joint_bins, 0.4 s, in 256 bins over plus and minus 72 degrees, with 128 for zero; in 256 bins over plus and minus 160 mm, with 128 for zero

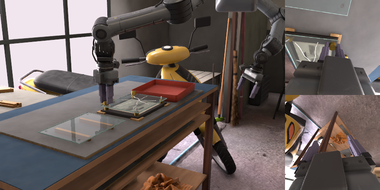R joints -55 26 -61 108 60 -26 142, -67 -121 832, 30 0 -95, -73 65 -23, 94. L joints 30 60 -33 57 -76 -22 148, 422 599 921, 0 0 -100, 98 -22 0, 24. Torso joints 579. Base. Camera -167 1670 1260, 36 -90 -25, -93 -37 0

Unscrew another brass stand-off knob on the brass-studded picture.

128 128 128 128 128 128 128 255 127 127 130 128 127 127 141 105 128 128 128 128
